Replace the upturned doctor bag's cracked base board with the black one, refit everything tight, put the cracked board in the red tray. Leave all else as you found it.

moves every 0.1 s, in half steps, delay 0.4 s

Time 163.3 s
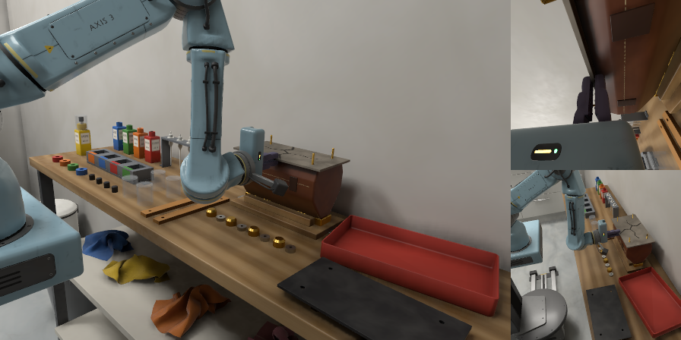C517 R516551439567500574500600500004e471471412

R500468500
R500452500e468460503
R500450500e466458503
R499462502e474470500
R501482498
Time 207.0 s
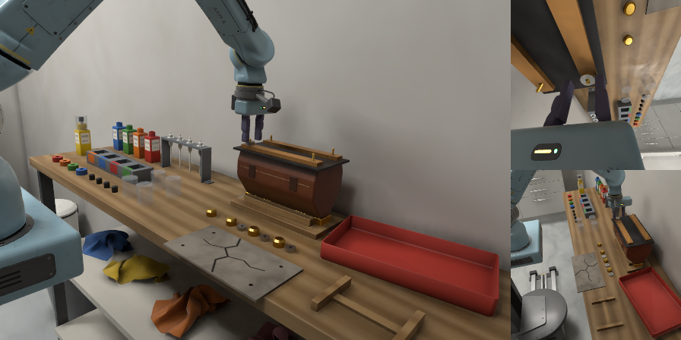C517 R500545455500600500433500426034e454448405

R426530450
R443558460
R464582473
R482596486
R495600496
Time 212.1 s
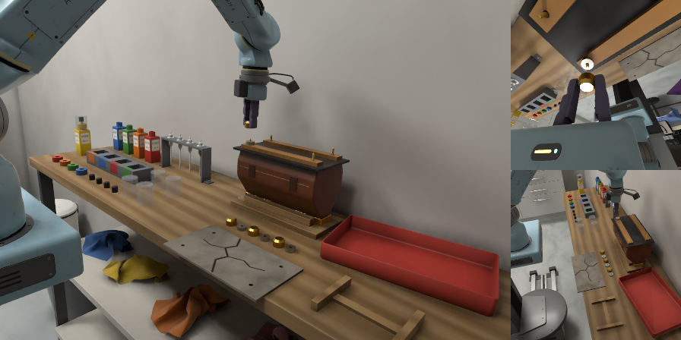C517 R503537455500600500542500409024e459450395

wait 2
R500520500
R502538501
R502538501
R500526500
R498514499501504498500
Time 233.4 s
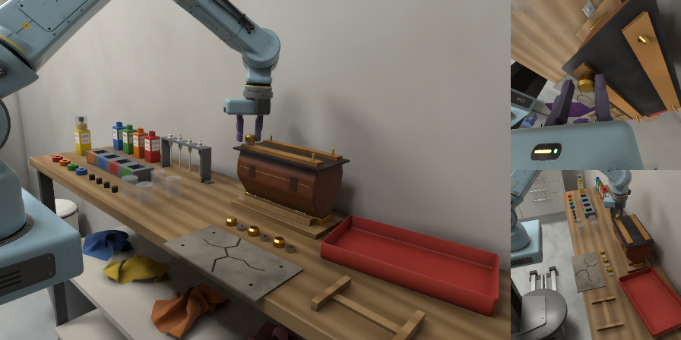C517 R505545458500600500595500532033e437455434

R496502489499618502500
R493502490499618502500
R491502492499620502500
R490502493499620502500
R491502496498612499500
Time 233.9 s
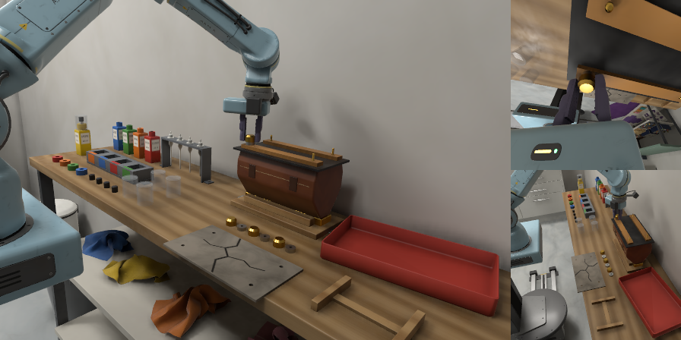C517 R505545456500600500594500466024e433458439

R495502498498570499500
R498502499500526500500
hold
hold
R501502498500500500510
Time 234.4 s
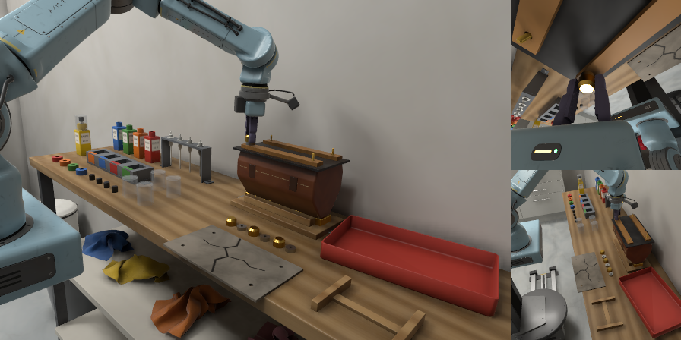C517 R502545455500600500524500403024e426465450

R501502498500500500508
hold
hold
R499490497
R500472496
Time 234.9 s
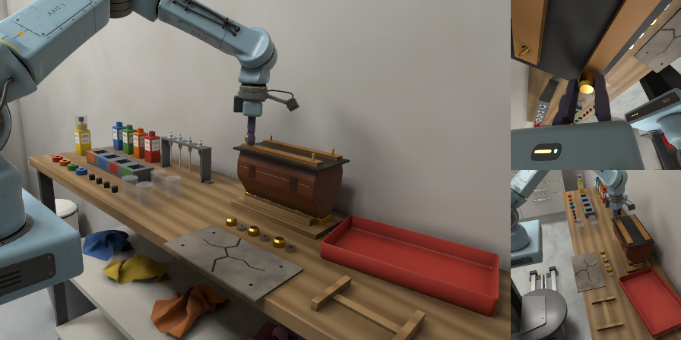C517 R502545454500600500503500400029e425467451

R502458490500478500500
R505456483500440500500
R508464471500410500500
R508478462500396500500
R507488455503390499500
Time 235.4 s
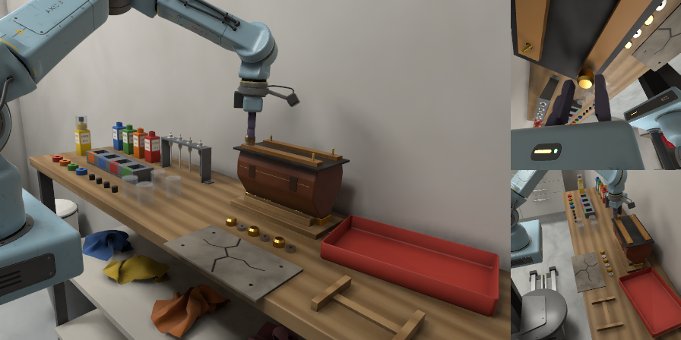C517 R502542454500600500505500400032e424465450

R506496452503390499500
R501500452500388500500
R500506456498388499500
R496514459500390500500
R493526460500390500500
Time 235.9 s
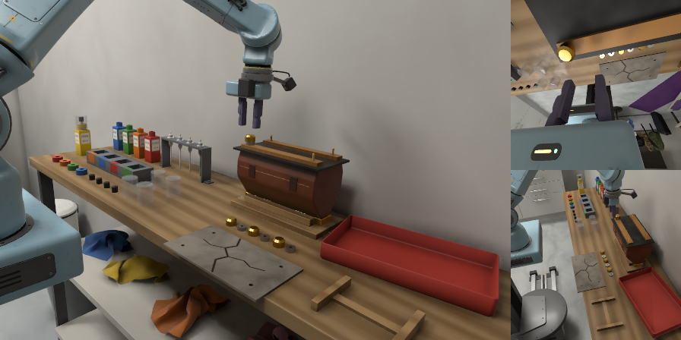C517 R504535445500600500574500433032e429452435

R492546468500392500500
R489570475500398500500
R491590485500412500500
R493602495500432500500
R493606501500444500500
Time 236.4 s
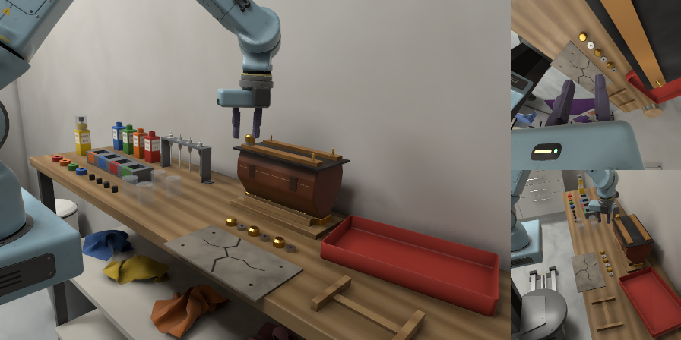C517 R503540432500600500591500541032e435444420

R494604504501450498500
R495588502501458498500
R496564500500470500500
R497536501500482500500
R498516499500492500500
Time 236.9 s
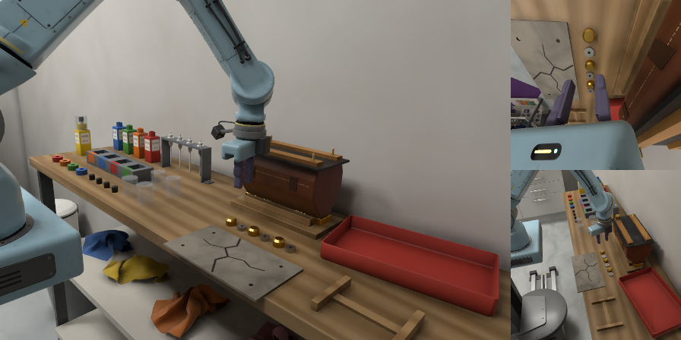C517 R501566430500600500542500591032e448450417

hold
hold
hold
R500520500
R500538500
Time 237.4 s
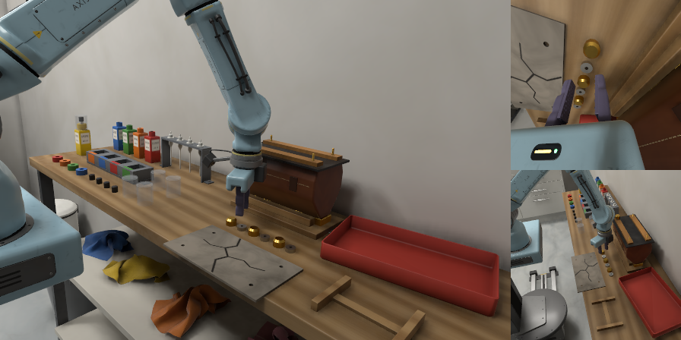C517 R500578430500600500522500598032e457458418

R502548496
R499542493
R498526495
hold
hold
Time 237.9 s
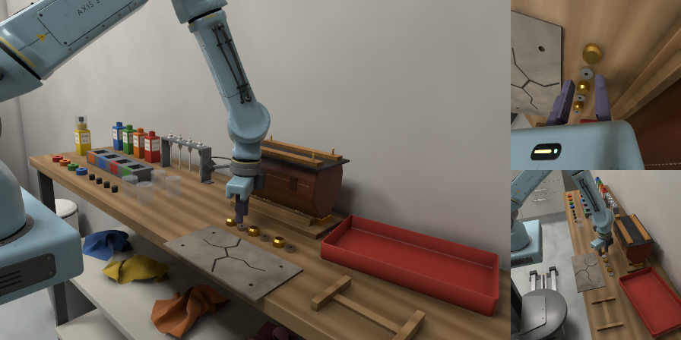C517 R500582430500600500522500597032e459461419

hold
R500500500500500500468
hold
hold
hold
hold
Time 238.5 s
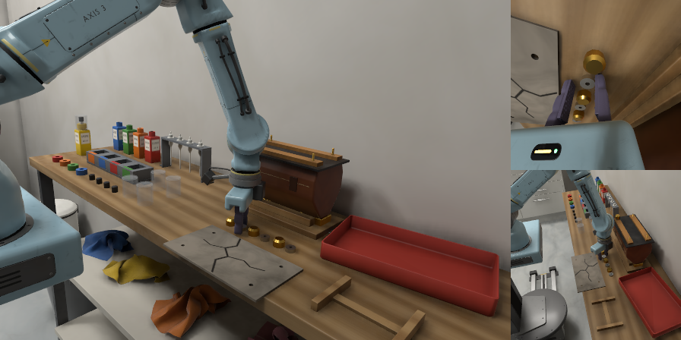C517 R500588429500600500522500597032e462464419

hold
R500496500
R500490500
R500472500500494500500
R498446499500486500500
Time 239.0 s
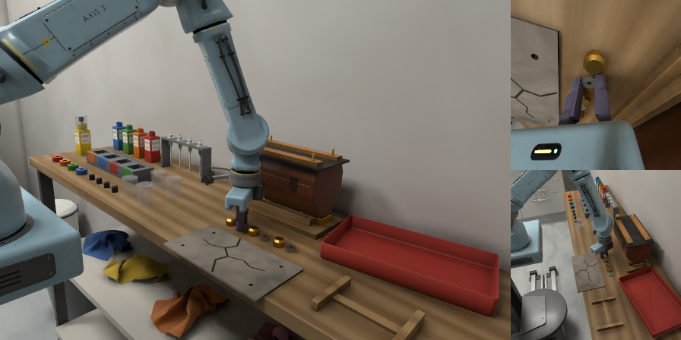C517 R500588429500600500522500597018e462464419

R497420501500478500500
R497402501500470500500
R497394501500468500500
R498394499500468500500
R498396504500468500500
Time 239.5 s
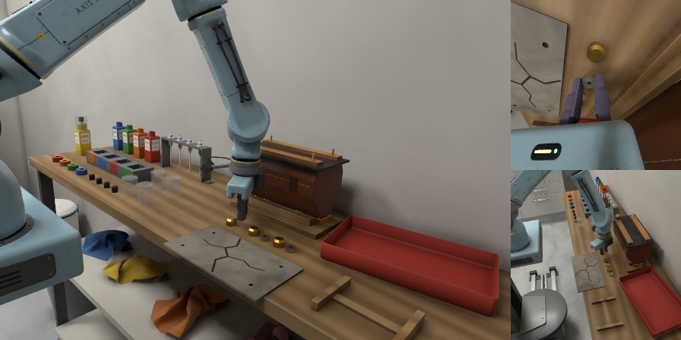C517 R499579429500600500515500599018e459460418

R499396508500466500500
R504404526500464500500
R515422550500462500500
R524448574499460502500
R528474591499464502500
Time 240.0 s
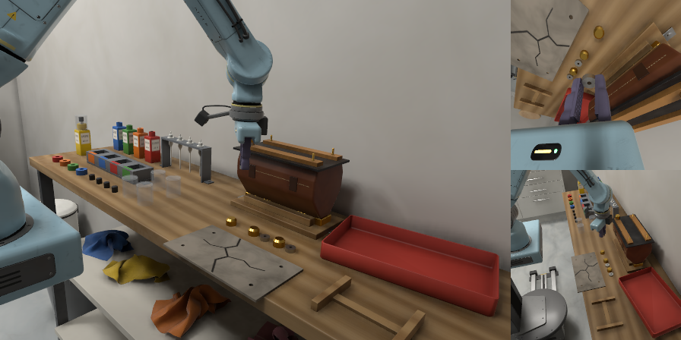C517 R499550430500600500485500599018e445444408

R530492601500466500500
R533500600501468498500
R534502598503470499500
R533504595502470501500
R526510579500472500500
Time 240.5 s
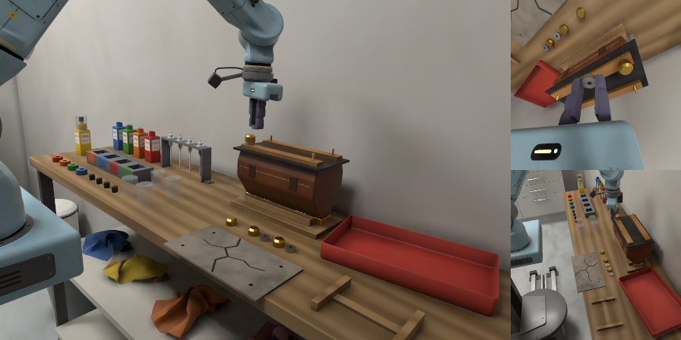C517 R504535448500600499451500587018e442443409

R516520553501478498500
R506518527503488499500
R503510508502494501500
R502502501
hold
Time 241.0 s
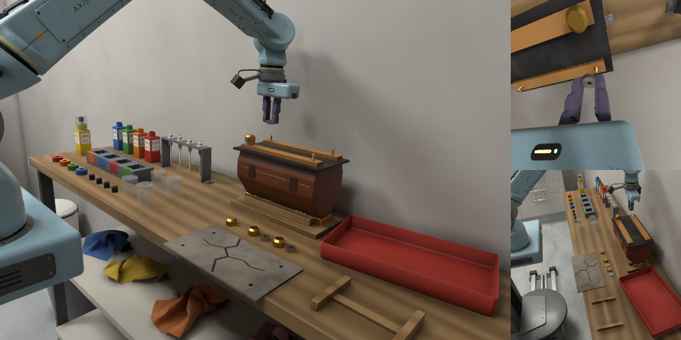C517 R513536472500600499429500570018e452457422

hold
hold
hold
hold
R501516498
R503530499
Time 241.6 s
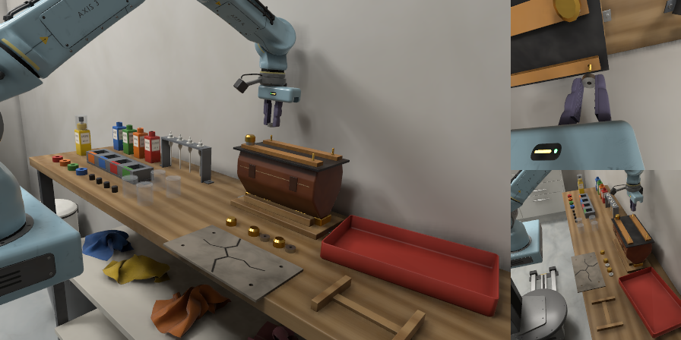C517 R513538474500600500426500567018e454460424

R503532499
R500522500
R498512499
hold
hold
R501506503
